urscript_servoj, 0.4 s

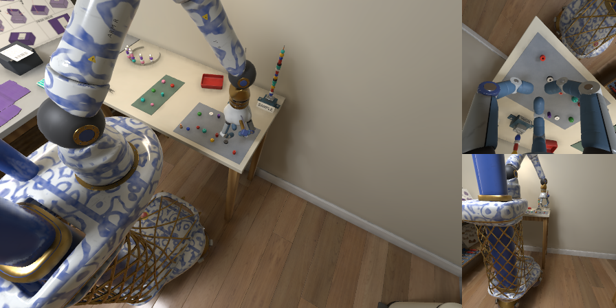R joints 14 36 -22 119 27 30 -157, 395 -219 857, 0 0 -100, -17 99 0, 20, tips 0 -18 133, 16 9 132, -16 9 132. Torso joints 562. Base. Camera -61 -405 1479, 50 21 -84, 47 -88 6
servoj([0.2507, 0.6355, -0.3926, 2.0720, 0.4778, 0.5173, -2.7379])
rq_move(218)
set_thumb([0.000, -0.018, 0.133])
set_index([0.016, 0.009, 0.132])
set_middle([-0.016, 0.009, 0.132])
set_torso([0.562])
set_base([0.000, 0.000, 0.0000])

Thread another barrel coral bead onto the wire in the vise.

servoj([0.4975, 0.7064, -0.1901, 2.1186, 0.3751, 0.3408, -2.7406])
rq_move(219)
